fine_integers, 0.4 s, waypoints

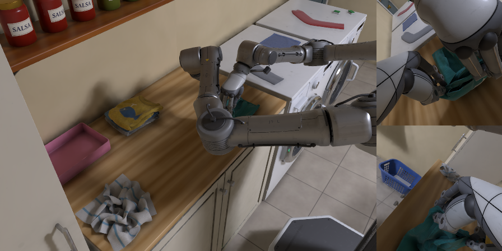R 563 130 129, 0 13 -99, -3 99 13, 0, tips 18 48 131, 26 61 135, 6 59 134, -11 56 132. L 671 134 128, -1 12 -99, -3 99 12, 0, tips 19 -51 131, 26 -63 136, 5 -60 135, -11 -55 131. Base. Camera 54 969 915, 49 -56 -67, -76 -65 0
56263,12959,12923,485,-31333,-2013,0,1845,4808,13071,2574,6106,13504,628,5949,13376,-1108,5625,13169,67072,13369,12844,442,-31312,-1941,0,1886,-5091,13126,2596,-6293,13634,519,-5957,13492,-1112,-5461,13146,0,0,0

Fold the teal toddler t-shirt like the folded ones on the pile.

56376,9703,13558,445,-31200,-2573,0,2135,7459,11585,2113,3963,12500,589,5130,12946,-1108,5569,13168,67111,10064,13602,442,-31283,-2470,0,2186,-7885,11511,2073,-3842,12507,552,-4870,12938,-1113,-5455,13148,8,-1,1
